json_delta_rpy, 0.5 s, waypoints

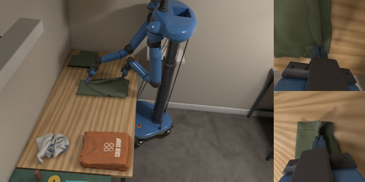R 641 138 46, 42 48 -77, 31 -87 -37, 4. L 311 57 62, 28 -2 -96, -6 -100 1, 7. Base. Camera 251 1836 1479, -4 -75 -66, -99 -3 10

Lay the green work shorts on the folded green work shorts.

{"right": {"position": {"x": 1.1, "y": -3.1, "z": -8.6}, "rotation": {"roll": 0.4, "pitch": -0.7, "yaw": 0.4}, "grip": 0.07}, "left": {"position": {"x": 0.0, "y": -4.7, "z": -15.8}, "rotation": {"roll": 0.3, "pitch": -0.4, "yaw": -0.5}, "grip": 0.06}, "base": {"forward": 0.0, "left": -0.2, "turn_left": 0.0}}
